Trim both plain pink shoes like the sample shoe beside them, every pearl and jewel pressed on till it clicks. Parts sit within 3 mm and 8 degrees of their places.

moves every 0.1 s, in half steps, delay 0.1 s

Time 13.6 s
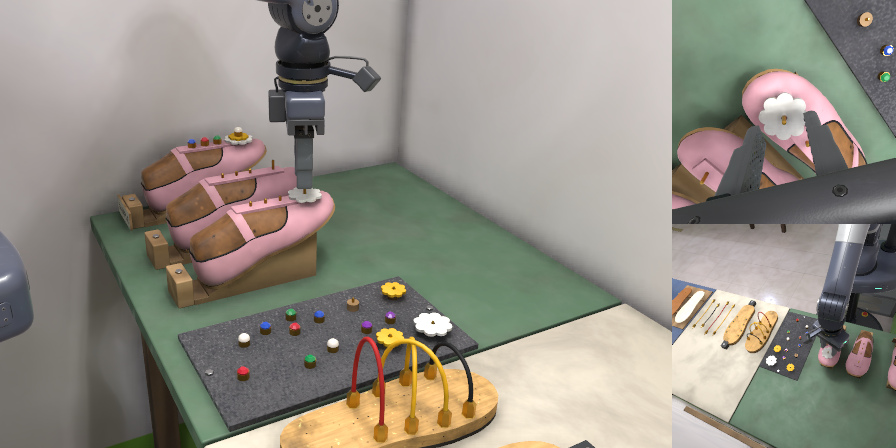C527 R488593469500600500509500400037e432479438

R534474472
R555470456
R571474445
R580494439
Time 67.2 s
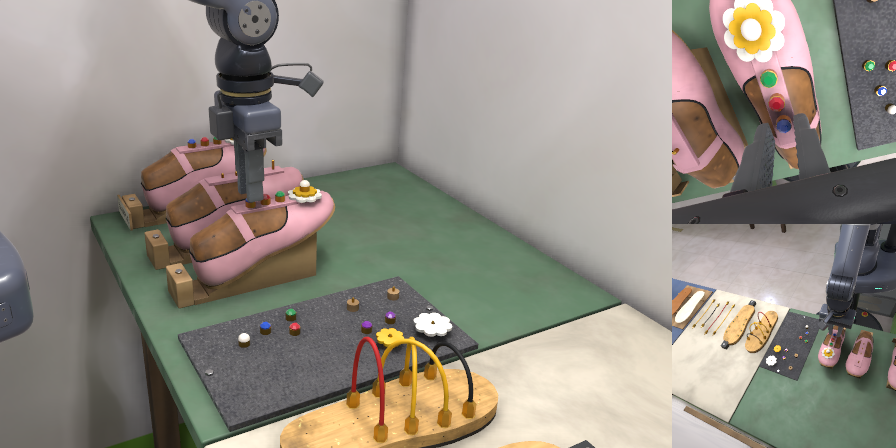C527 R471596460500600500547500412020e423472433

hold
R499500498
R500500500500500500480
hold
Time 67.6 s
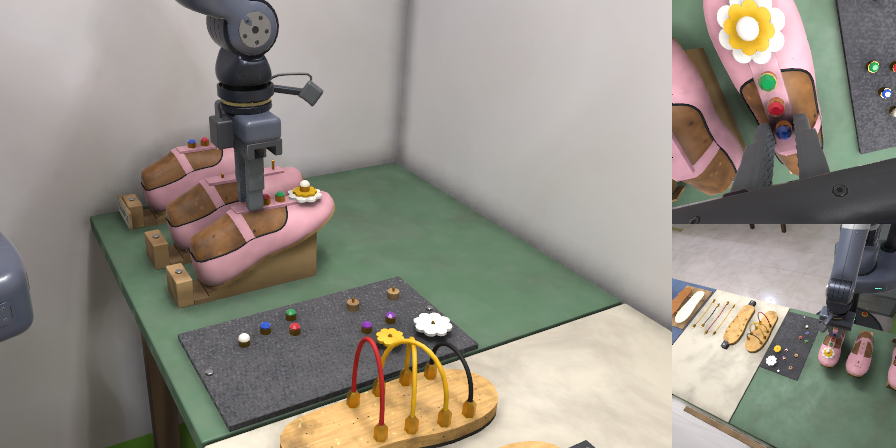C527 R471598460500600500547500412020e424473434

hold
hold
hold
R499498498
R499496498
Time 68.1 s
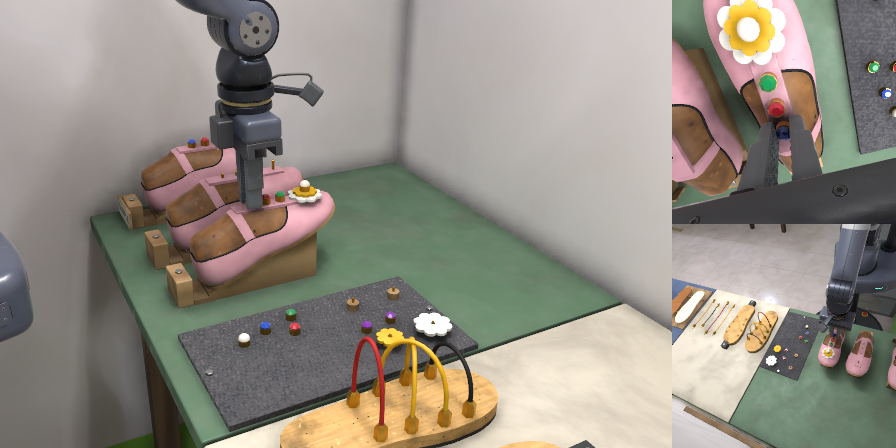C527 R471598460500600500547500412013e424473434

R499494498
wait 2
R499494498500500500510
R499494498500500500507
hold
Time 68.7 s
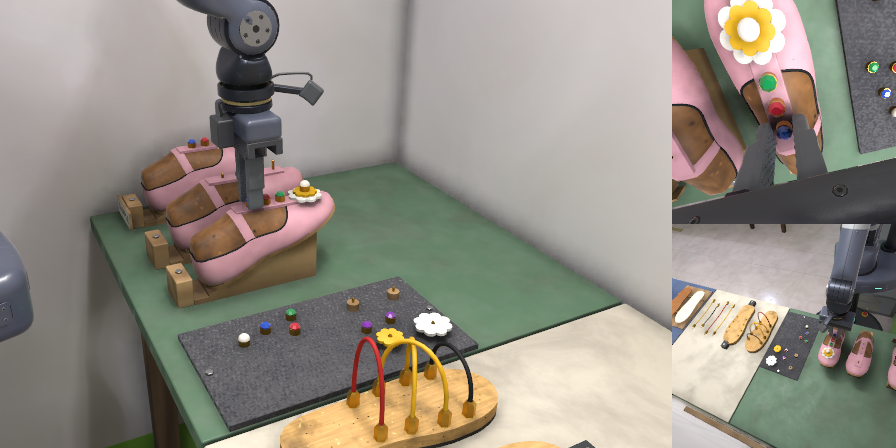C527 R471597460500600500547500412020e424473434

hold
R505490497
R512472492
R532466479500504500500
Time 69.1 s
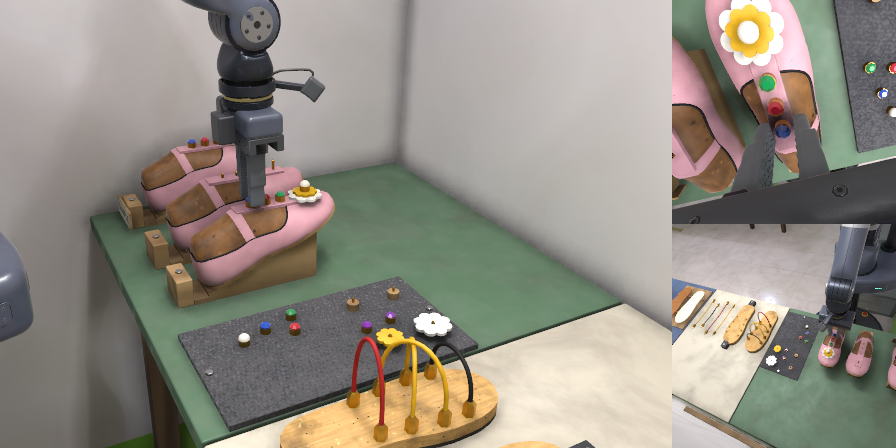C527 R472595459500600500547500412020e423472432

R563472460500510500500
R585484450501514502534
R590494447500514500500
R590504447499514498500
